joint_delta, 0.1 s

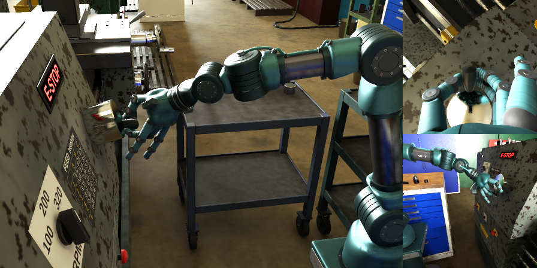R joints 8 10 98 15 16 -143, 666 -180 1215, 75 -36 -55, -20 68 -71, 19, tips 0 -21 143, 35 84 143, 12 17 147, -12 15 147, -35 84 143. Camera 640 715 1685, -15 -86 -49, -99 17 1

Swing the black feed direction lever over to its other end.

R487499513538447428485t500525488i500500500m500475489r500475488l500500500
